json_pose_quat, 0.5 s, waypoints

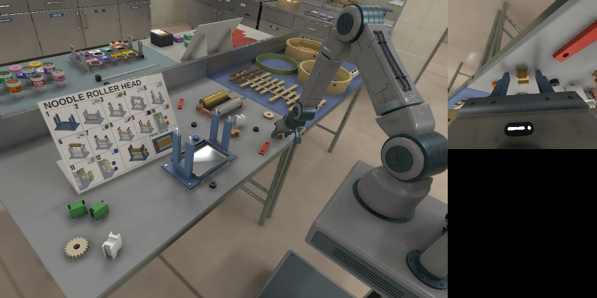R 508 -267 22, 40 -30 -87, 60 80 0, 55. Base. Camera 131 714 717, 44 -64 -63, -76 -64 12
{"arm": {"position": [0.508, -0.267, 0.022], "rotation": [0.244, 0.304, 0.918, -0.080], "gripper": 0.055}, "base": [0.000, 0.000, 0.000]}

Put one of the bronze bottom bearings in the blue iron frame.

{"arm": {"position": [0.508, -0.267, 0.018], "rotation": [0.244, 0.303, 0.917, -0.080], "gripper": 0.015}}
